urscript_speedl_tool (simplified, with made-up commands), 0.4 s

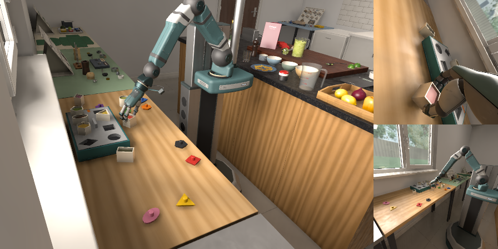R -238 594 1132, -24 96 15, -53 0 -85, 50, tips 15 14 125, 24 79 125, 7 79 125. Base. Camera 643, 3 48 88, 100 -5 0

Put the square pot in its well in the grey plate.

speedl(in_tool([0.004, 0.001, 0.013, 0.00, 0.00, 0.00]), a=5)
rq_move(181)
set_thumb([0.001, 0.027, -0.003])
set_index([0.000, -0.017, -0.002])
set_middle([0.000, -0.017, -0.002])
set_base([0.000, 0.000, 0.000])
